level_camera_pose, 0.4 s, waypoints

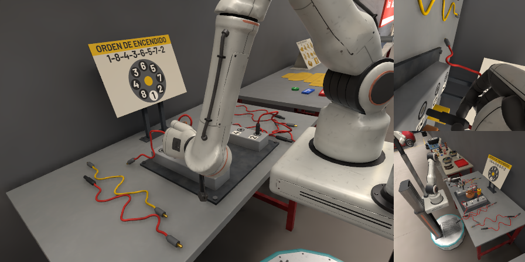R -44 381 704, 31 39 87, -93 -7 36, 1, tips 25 49 154, 26 80 157, 9 64 88, -14 62 79, -32 60 72. Base. Camera 1328, -3 43 90, 100 7 0
R489595426531539587407493536001t500500500i500500500m500500500r500500500l500500500 B500500500

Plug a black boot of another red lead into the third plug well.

R489598426531539587407493536000t503513495i502487493r500501499l501500500
